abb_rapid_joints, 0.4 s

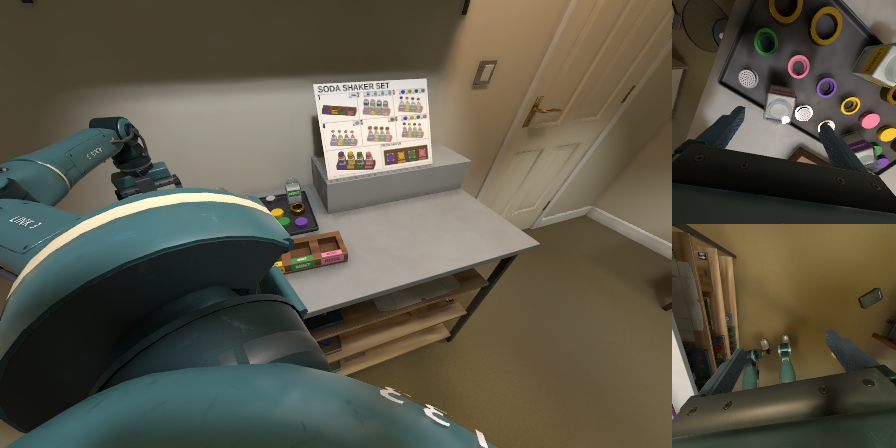R joints 114 39 -101 82 -72 97 -137, 516 -220 280, 0 0 -100, 0 -100 0, 110. L joints 91 129 -89 67 -90 91 -151, -7 756 143, 2 -1 -100, 100 3 2, 104. Torso joints 374. Base. Head 54 40. Camera 80 68 511, 45 62 -64, 81 -59 0
T_ROB_R: MoveAbsJ [113.6,38.6,-100.8,82.1,-72.5,96.6,-137.3], vmax, fine, tool0;
T_ROB_R: g_MoveTo 110.0;
T_ROB_L: MoveAbsJ [91.3,129.3,-89.4,66.6,-90.4,91.1,-151.1], vmax, fine, tool0;
T_ROB_L: g_MoveTo 103.8;
Set_torso [373.8];
Set_base [0.0,0.0,0.0];
Set_head [53.7,39.9];

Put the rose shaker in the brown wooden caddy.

T_ROB_R: MoveAbsJ [113.5,38.7,-100.8,82.2,-72.5,96.6,-137.2], vmax, fine, tool0;
T_ROB_L: MoveAbsJ [96.9,130.6,-99.0,67.5,-91.8,85.2,-148.4], vmax, fine, tool0;
T_ROB_L: g_MoveTo 70.0;
Set_torso [374.6];
Set_head [53.5,39.9];
